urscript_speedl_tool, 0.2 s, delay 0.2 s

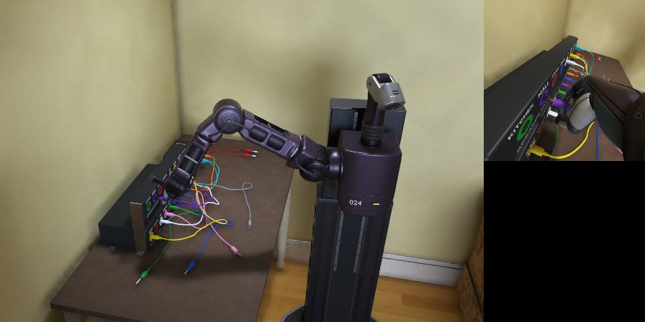R -256 896 1332, -47 88 12, 26 0 97, 1, tips 15 30 91, 15 50 91, 5 37 53, -8 36 47, -18 35 43. Base. Camera 1054, 1 48 88, 100 -1 0

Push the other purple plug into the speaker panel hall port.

speedl(in_tool([0.024, -0.002, 0.014, -0.04, -0.03, 0.11]), a=5)
rq_move(255)
set_thumb([0.000, 0.000, 0.000])
set_index([0.000, 0.000, 0.000])
set_middle([0.000, 0.000, 0.000])
set_ring([0.000, 0.000, 0.000])
set_little([0.000, 0.000, 0.000])
set_base([0.000, 0.000, 0.00])
